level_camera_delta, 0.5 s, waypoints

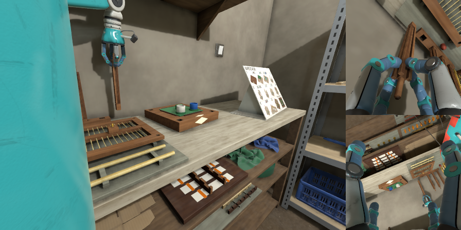R 354 -81 -93, -48 77 42, -71 -62 33, 126, tips 0 -73 123, 72 0 123, 0 72 123, -72 0 123. L -247 -49 614, -15 97 19, 56 24 -80, 11, tips 0 12 122, 12 0 123, 0 -12 123, -12 0 123. Base. Head 55 16. Camera 214, 0 28 96, 100 0 0

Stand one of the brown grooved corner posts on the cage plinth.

R500500500t500500500m500500500 L607499559501493500489t500487492i479500486m500522487r521500486 B500500500
